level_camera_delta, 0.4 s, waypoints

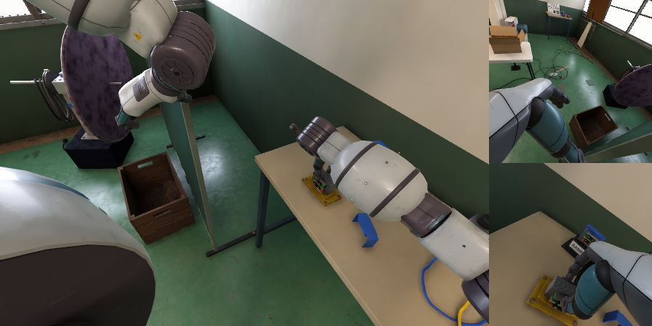R 286 599 531, 0 100 1, 90 -1 43, 34, tips 21 30 153, 31 84 155, 6 85 155. L -212 310 490, -3 75 66, 93 -23 29, 119, tips 21 13 152, 30 -130 154, 6 -130 154. Base. Camera 685, 0 72 70, 100 0 0

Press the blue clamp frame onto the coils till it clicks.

R502484492498494497532t500483501i499519500m500518500 L500500500 B500500500
